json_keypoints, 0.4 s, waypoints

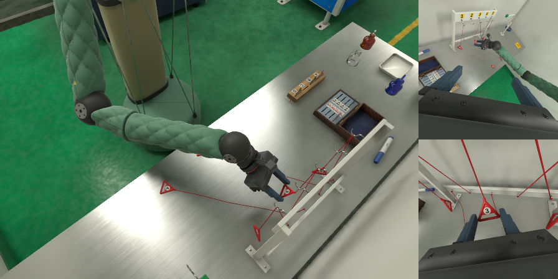R 998 -177 951, 75 31 -58, 38 -93 0, 49. L 693 190 1377, 34 -70 -63, -75 -61 27, 110. Camera 1065 -553 1767, -36 34 -87, 66 75 3
{"right": {"points": [908.2, -213.9, 1020.8, 985.5, -145.1, 950.8, 1011.5, -209.0, 950.8]}, "left": {"points": [651.6, 273.1, 1452.3, 644.0, 150.0, 1394.0, 741.1, 229.1, 1359.3]}}

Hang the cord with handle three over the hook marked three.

{"right": {"points": [908.2, -212.8, 1021.1, 983.2, -138.9, 950.5, 1013.8, -215.0, 951.0]}, "left": {"points": [651.8, 273.2, 1452.3, 644.3, 150.1, 1393.8, 741.4, 229.3, 1359.1]}}
